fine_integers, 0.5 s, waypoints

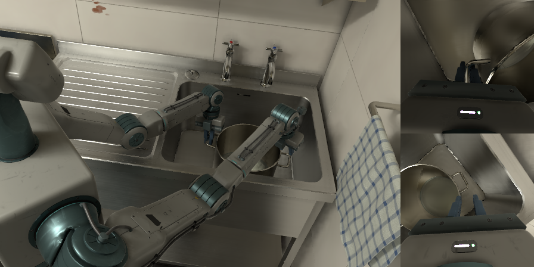R 855 -89 301, 39 -1 -92, 17 -98 8, 28. L 742 202 160, -11 -17 -98, 52 -85 9, 10. Camera 22 -548 1197, 48 54 -69, 79 -61 7
85548,-8906,30055,30262,2772,6083,2787,74199,20200,16021,28854,8062,-2328,1028

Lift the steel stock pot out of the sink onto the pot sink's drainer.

85509,-8873,30077,30253,2774,6081,2786,80035,23420,16462,29170,3835,632,0
